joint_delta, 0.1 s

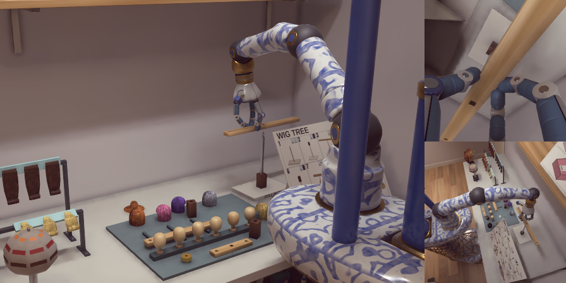R joints 22 55 21 55 -27 76 -6, 637 -168 240, -8 -14 -99, 99 7 -9, 17, tips 0 -28 147, 7 8 143, -8 8 142. Torso joints 590. Base. Camera -736 963 747, 78 -55 -30, -58 -82 1

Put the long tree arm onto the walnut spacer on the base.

R500497496526501478509485t500518493i499486496m503490496 B500500500
